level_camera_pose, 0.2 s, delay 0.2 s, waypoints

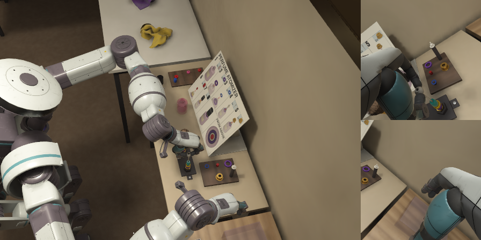R 159 1113 413, 0 100 0, 91 0 41, 119, tips 21 -14 152, 30 130 154, 6 130 155. L 70 1273 740, 5 100 2, -97 6 -25, 4, tips 24 -40 133, 27 -73 135, 9 -56 78. Camera 1409, 2 81 59, 100 -3 0
R540778353500600500591500541119t500500500i500500500m500500500 L518818435505600502403506475004t500500500i500500500m500500500

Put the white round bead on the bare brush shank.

L518821436505600502403506475000t502493498i501508497m500501501
